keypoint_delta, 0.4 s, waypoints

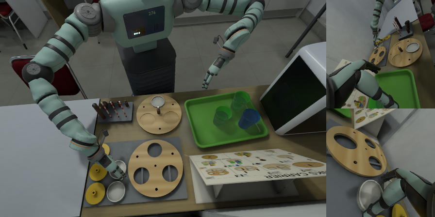R -233 711 142, 0 100 0, 72 0 -69, 81, tips 13 -10 103, 18 90 104, 3 90 105. L 193 551 490, 0 100 0, 65 0 76, 81, tips 13 10 103, 18 -89 104, 3 -89 105. Base. Camera 756, -4 85 53, 100 4 0

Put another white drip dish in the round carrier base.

R499501500501499500501499501t500500500i500500500m500500500 L500501500500499499500499500t500500500i500500500 B500500500
